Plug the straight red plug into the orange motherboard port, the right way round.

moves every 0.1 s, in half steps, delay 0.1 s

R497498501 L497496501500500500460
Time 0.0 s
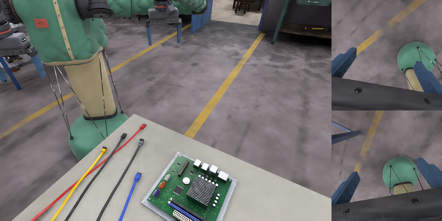C541 R381574381500600500401500488110e255532382 L493574447500600500401500489110e540558557

L500504504496504500460
L505516509487510499460e490532524
R499496504 L512530513479516498460e481564546
L517540518475520498460e471584562
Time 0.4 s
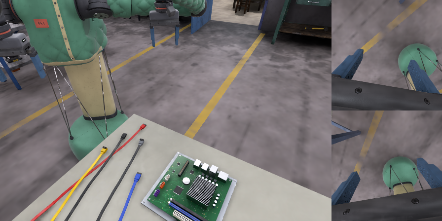C541 R381574380500600500401500488110e256532382 L494577448500600494400500493076e539561560

L519550518472522500476e460588572
L519554516471522501500e453582580
L518558514471522501500e446580582
L520564515471524503500e431606576
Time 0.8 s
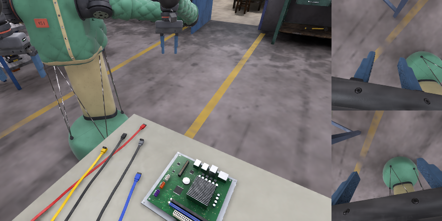C541 R381574381500600500401500488110e255532382 L498588451497597474400500510044e531580576

L517568507470524505500e425614558
L514576497472524506500
R497498501 L502572473474524507500
L486558443473522508500
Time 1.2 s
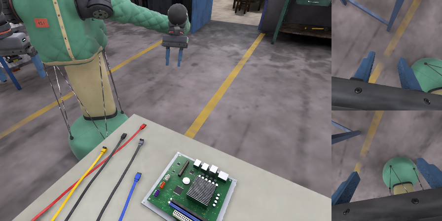C541 R381574381500600500401500488110e256532382 L502605451487589456404500528044e515602590

L472542420473520508500
L462526407477520510500
L458512401479518509500
L457504398482514508500
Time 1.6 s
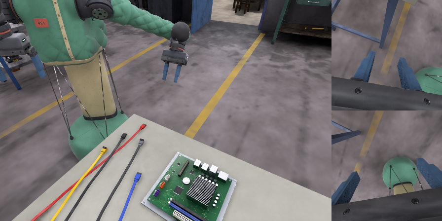C541 R381574380500600500401500488110e256532382 L495614430472577443410500544044e516609582

L456500400484512507500e552474415
L454500400489510506500
L457500403491508505500
L456500400491506505500
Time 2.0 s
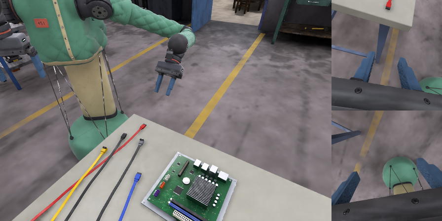C541 R381574381500600500401500488110e255532382 L487615411465571439414500550044e524605569

L461500411494504504500
L468500429497502503500
R499496504 L471498439497502501500
L475498445
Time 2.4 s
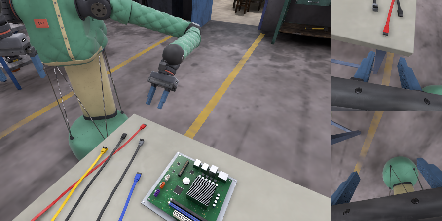C541 R381574380500600500401500488110e255532382 L480617393461568438415500553044e533595550

L480498449
L481500451497500501500e498522436
L480500453e477572439
L478502448e466592430
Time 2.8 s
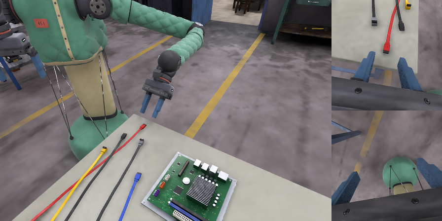C541 R381574381500600500401500488110e256531382 L475618381460567437416500554044e536592537

L473502438e465580417
L473504438
L476502452
L485500472
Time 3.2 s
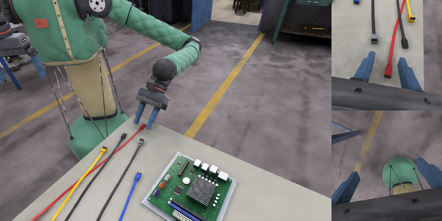C541 R381574380500600500401500488110e256531382 L470619367460567437416500554044e529609519

hold
hold
hold
hold
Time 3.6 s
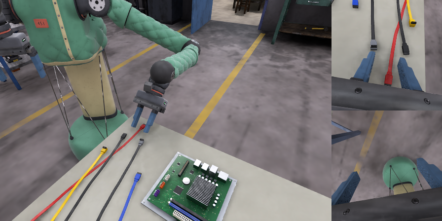C541 R381574381500600500401500488110e255531382 L469619366460567437416500554044e528610518

L498496499
L497496501503500499482
L499494504509500495500
L500490504515500491500
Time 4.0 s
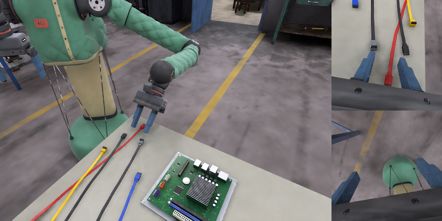C541 R381574381500600500401500488110e255531382 L469619365461568438416500554038e528610517

L501488507523500486500
L502490512530500480500
L502490512532500479500
L502490512532500479500
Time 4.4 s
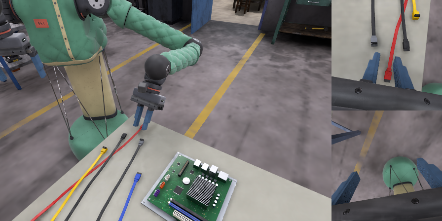C541 R381574381500600500401500488110e256531382 L470618367471584454416500554026e530604506

L501492513532500479500
L501494513532500479500
L502496512532500480500
L502494512532500480500
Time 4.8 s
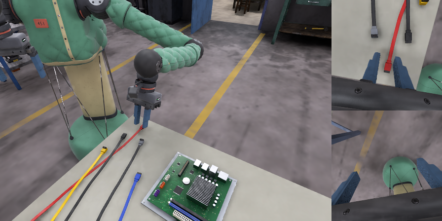C541 R381574381500600500401500488110e256531382 L470617369483595473416500554026e529601496

L500494511532500479500e482490428
L500496511532500479500e489468431
L500496511532500479500e496452436
L502494512532500479500e496444436
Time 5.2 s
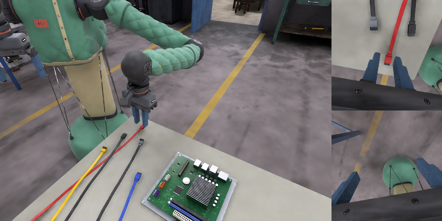C541 R381574380500600500401500488110e256531382 L471617371498600496416500554026e527597483

L500496511532500479500e493446437
L501496509532500480500e489448437
L499498508528500483500e489452446
L497498507523500486500e493440452
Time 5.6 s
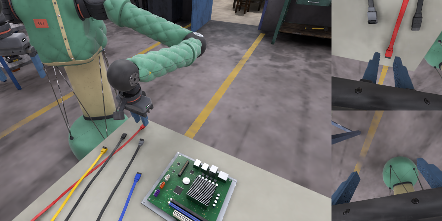C541 R381574381500600500401500488110e256531382 L471617373512597520416500554026e527585472

L497496507521500485500e493430452
L500496506520500487500e492420451
L498498506520500487500e485418446
L500496506521500485500e479420444
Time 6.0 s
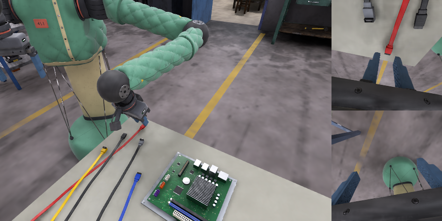C541 R381574381500600500401500488110e256531382 L471618374523590537416500554026e526564461

L498498506524500484500e474416442
L500500506526500484500e465414436
Re505508498 L499500504528500483500e452410427
L498500506529500482500e440416420
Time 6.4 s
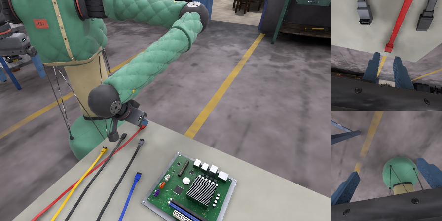C541 R381574381500600500401500488110e256531382 L472619375534578553416499554026e520545449

L499498504526500483500e437426425
L499498502520500487500e445446439
L499500502512500492500
hold
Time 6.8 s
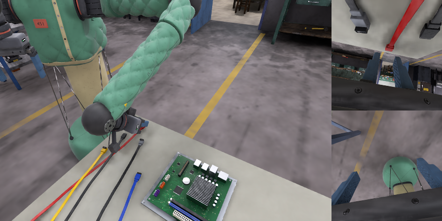C541 R381574381500600500401500488110e256531382 L472619375540565564416499554026e512533440

hold
hold
hold
hold
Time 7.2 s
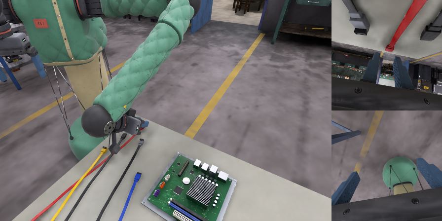C541 R381574381500600500401500488110e256531382 L472619375541564565416499554026e511533439

L495496502e485500483
L495494502
L495492502
hold
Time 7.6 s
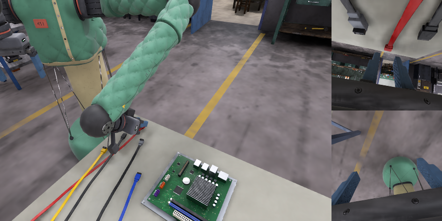C541 R381574381500600500401500488110e256531382 L471619375541564565416500554026e510531439

hold
hold
L497502501e485502483
L499508502e482500480
L499510502e480496479
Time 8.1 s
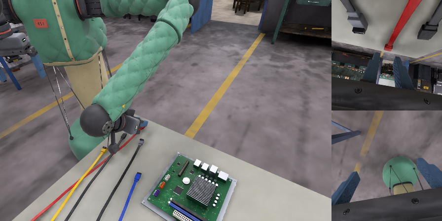C541 R381574381500600500401500488110e256531382 L471620375541564565416499554026e509530438

L499510502e480496479
L499508502498498499500e482502480
L499504502e487510484
hold
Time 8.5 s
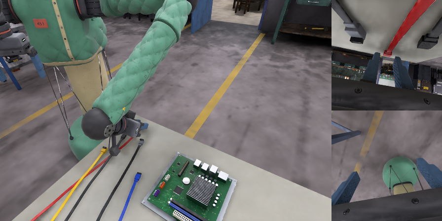C541 R381574381500600500401500488110e256531382 L472622375541564565415500553026e508529437

L497496501500500500474
L497496503
hold
hold
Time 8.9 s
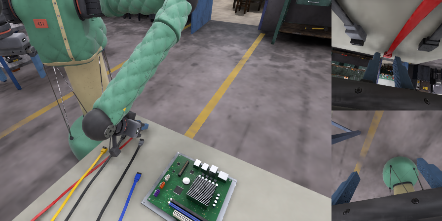C541 R381574381500600500401500488110e256531382 L471623375541564565415500553013e508529437

hold
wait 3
L501496503
hold
hold
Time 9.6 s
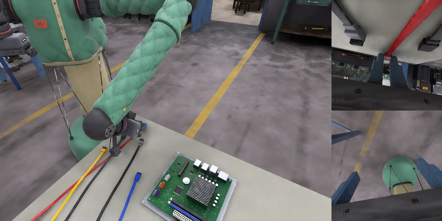C541 R381574381500600500401500488110e256531382 L472623375540564565415500553013e508529437

hold
L510488502497500501500
L525476497494500504500
L541464484488500508500
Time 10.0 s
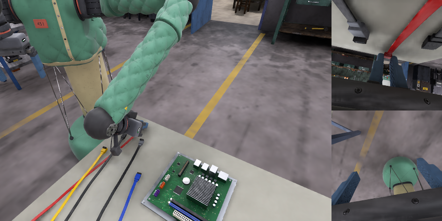C541 R381574380500600500401500488110e256531382 L474622375540565564415500553013e509529438

L548458466484500508500
L544462444481500510500e498492499
L530470430483502510500e485496483
L518474417481502510500e477506471
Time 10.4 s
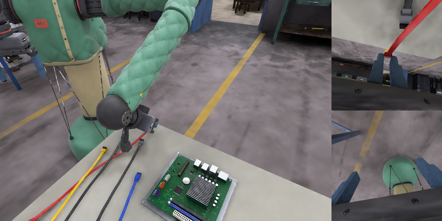C541 R381574381500600500401500488110e256531382 L483614366535575556415500553013e513526443

L510482416481500510500e471510465
L503486413480500511500e465510458
L498488413480500511500
L491490410480500511500
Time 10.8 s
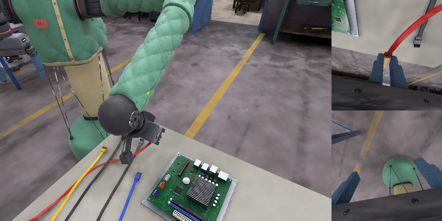C541 R381574380500600500401500488110e256531382 L485611347528585545415500553012e509525439

L488496413480502511500
L479498412478502511500e454526449
L478500416480500511500e448522447
L476498432483500510500
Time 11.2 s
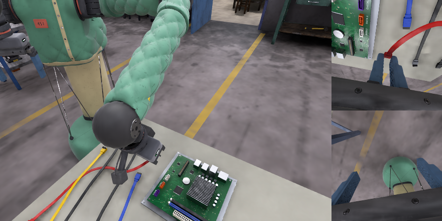C541 R381574381500600500401500488110e256531382 L483611328521592533415500553012e503528432

L480498453487500506500
L487498478492500503500
hold
hold
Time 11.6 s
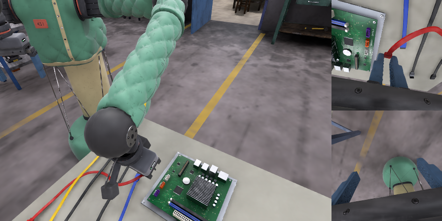C541 R381574381500600500401500488110e256531382 L480611319516595526415500553013e498530427

hold
L499494502495492502500
L499492502491484505500
L504490501486476507500
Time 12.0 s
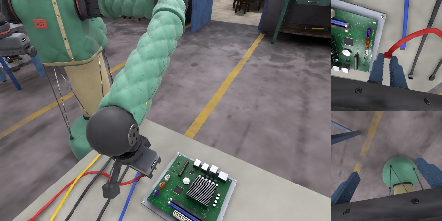C541 R381574381500600500401500488110e256531382 L480611319513596524412500548013e500530428

L506490500484472508500
L507490499482470508500e513510512
L510492497480468507500
L505492498481468505500
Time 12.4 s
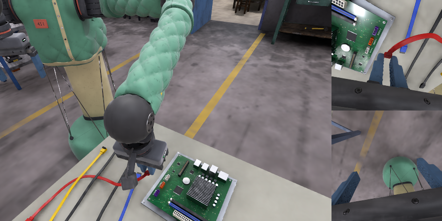C541 R381574381500600500401500488110e256531382 L482610318504599513404500528012e506530434

L507494499479468504500
L507496499480470503500
L510496497480470503500
L507496499480470503500e511504511
